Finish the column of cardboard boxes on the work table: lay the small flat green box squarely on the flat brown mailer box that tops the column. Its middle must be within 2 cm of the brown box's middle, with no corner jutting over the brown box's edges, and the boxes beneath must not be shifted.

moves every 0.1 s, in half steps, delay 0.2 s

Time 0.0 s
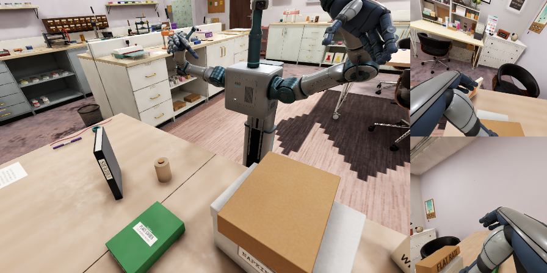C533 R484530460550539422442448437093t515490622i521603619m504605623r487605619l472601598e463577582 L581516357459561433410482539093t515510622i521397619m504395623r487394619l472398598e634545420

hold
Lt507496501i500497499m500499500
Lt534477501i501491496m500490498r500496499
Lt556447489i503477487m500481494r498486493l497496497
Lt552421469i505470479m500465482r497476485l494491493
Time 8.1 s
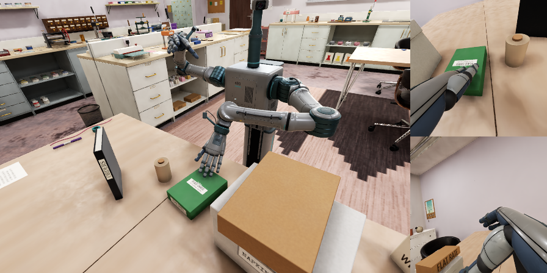C533 R485530460550539422443448437093t515490622i521603619m504605623r487605619l472602598e463577582 L501634417472593526526481595026t555396575i527360592m504351598r483358593l460379580e604585397

L514516517
Lm497503503
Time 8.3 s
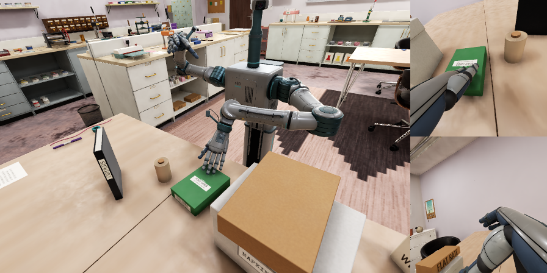C533 R485530460550539422443448437093t515490622i521603619m504605623r487605619l472602598e463577582 L503634419472593526526481595026t555396575i527360592m505351598r483359593l460379580e604585397

L505514506512498497500m497504504r496507508
Lm497504504r496506507
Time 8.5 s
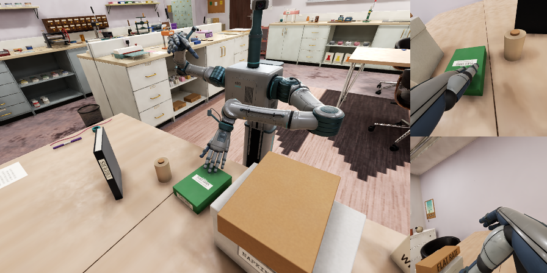C533 R485530460550539422443448437093t515490622i521603619m504605623r487605619l472602598e463577582 L504634421472593526526481595026t555396575i527360592m505351598r483359592l460379580e605585398

Lr495507508
Rt507504501i500503499m500501500 Lr495508509
Rt534523501i501509496m500510498r500504498 Lr495509509
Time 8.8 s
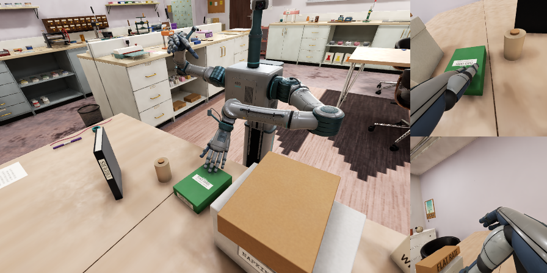C533 R484530460550539422442448437093t515490622i521603619m504605623r487605619l472602598e463577582 L504634421473593526526481595026t555396575i527360592m505350597r483358592l460379580e605584398

Rt556553489i503523487m500522492r498514493l497504497
Rt552579469i505530479m500531485r497523486l494509493 Lm497505505r495507508
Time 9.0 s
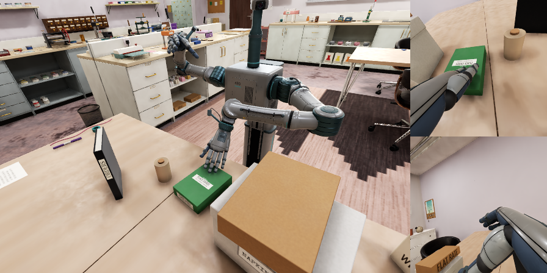C533 R484530460550539422443448437093t525495624i521607618m504607623r487606619l472602598e463577582 L504634421473593526526481595026t555396575i527360592m505350597r483358592l460379580e605584398

Rt517588454i504527478m501530481r496529478l491515487 Lr495509509
Rt487568460i503515485m501520485r497521483l491515485 Lm496505506
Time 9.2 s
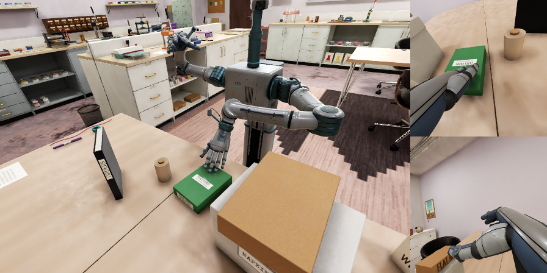C533 R484530460550539422443448437083t560522620i523619612m504620619r487614616l470604597e463577582 L504634421473593526526481595026t555396575i527360592m505351597r483358592l460379580e605584398

Rt479537478m500511490 Lm496506506r495507508
Rt485513494i501502497m500506495r499506493 Lr495509509
